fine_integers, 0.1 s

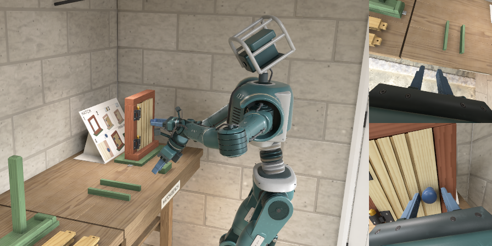R 559 -541 180, 97 -22 -2, -22 -97 8, 52. L 428 238 200, 53 -16 -83, -27 -96 1, 30. Base. Camera 201 1813 804, 8 -96 -25, -100 -9 4
55909,-54053,18037,20979,-1535,20366,5244,42755,23770,20012,28995,-3861,8663,2986,0,0,0

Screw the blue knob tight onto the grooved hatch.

55859,-54156,18032,18756,3439,17348,5244,42747,23770,19981,28997,-3858,8658,2986,3,-6,-1
